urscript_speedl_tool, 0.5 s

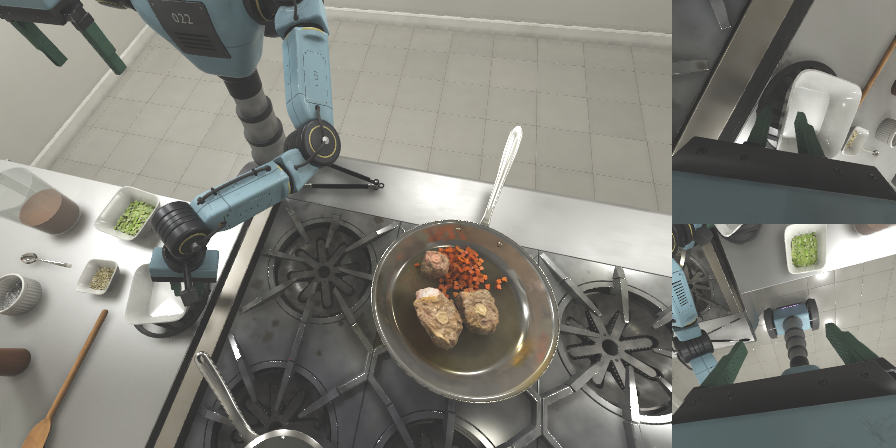R -430 297 451, 0 100 0, -96 0 27, 110. L -363 616 154, -37 90 -25, -92 -39 -6, 32. Camera 666, -7 90 43, 100 8 0

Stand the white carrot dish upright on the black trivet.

speedl(in_tool([0.000, 0.000, 0.000, 0.00, 0.00, 0.00]), a=5) # right
rq_move(0) # right
speedl(in_tool([0.011, 0.002, -0.048, 0.00, 0.00, 0.00]), a=5) # left
rq_move(158) # left
